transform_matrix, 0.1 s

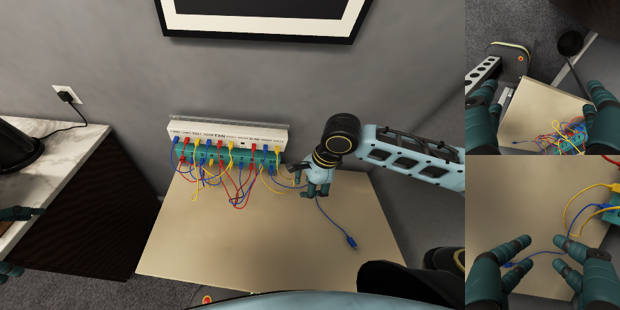R 349 -280 973, 0 -1 -100, 100 -5 0, 27, tips 19 -22 131, 19 21 131, -19 22 131, -19 -21 131. L 303 439 1021, 5 -26 -96, 99 16 1, 112, tips 19 66 131, 19 -66 131, -19 -66 131, -19 66 131. Base. Camera 127 -13 1446, 63 -11 -77, -17 -99 0
right matrix: 0.055 0.999 0.003 0.349 0.998 -0.055 -0.006 -0.280 -0.006 0.003 -1.000 0.973; gripper: 0.027; thumb: 0.019 -0.022 0.131; index: 0.019 0.021 0.131; middle: -0.019 0.022 0.131; ring: -0.019 -0.021 0.131
left matrix: -0.157 0.986 0.049 0.303 0.951 0.165 -0.262 0.439 -0.267 0.005 -0.964 1.021; gripper: 0.112; thumb: 0.019 0.066 0.131; index: 0.019 -0.066 0.131; middle: -0.019 -0.066 0.131; ring: -0.019 0.066 0.131
base: 0.000 0.000 0.000

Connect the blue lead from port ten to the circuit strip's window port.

right matrix: 0.405 0.914 -0.005 0.321 0.914 -0.405 -0.006 -0.323 -0.008 -0.002 -1.000 0.942; index: 0.019 0.022 0.131
left matrix: -0.157 0.986 0.049 0.303 0.951 0.165 -0.261 0.439 -0.266 0.005 -0.964 1.021
